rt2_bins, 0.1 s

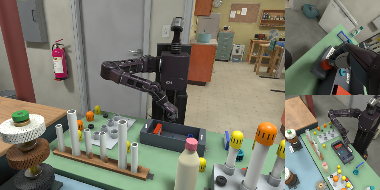R 377 -24 949, 0 1 -100, 21 98 1, 0, tips 12 40 103, 19 41 104, 5 40 103, -9 34 48, -18 34 43. Base. Camera 1281 -122 1451, -93 -6 -37, -8 100 3

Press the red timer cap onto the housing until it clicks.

0 128 129 132 128 128 128 255 125 109 137 130 140 132 128 140 132 128 127 130 128 128 129 128 128 128
